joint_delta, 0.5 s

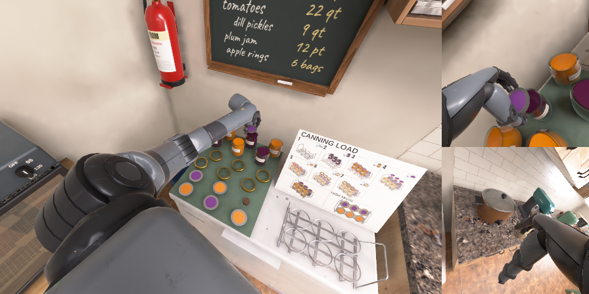R joints 75 134 -76 115 -90 57 -140, 429 -499 443, 2 -1 -100, 82 -57 2, 96, tips 17 -13 122, 29 106 123, 6 107 125, -18 107 121. L joints 37 33 -21 58 39 -51 4, 727 362 135, 1 1 -100, -100 8 -1, 64, tips 17 -6 123, 27 -85 124, 6 -86 125, -13 -41 65. Torso joints 838. Base. Camera 110 51 740, 51 43 -75, 65 -76 0

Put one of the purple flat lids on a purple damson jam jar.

R500501500500500500500500 L492475487487474527518485t500497500i500502500m500501500r500500500 B500500500
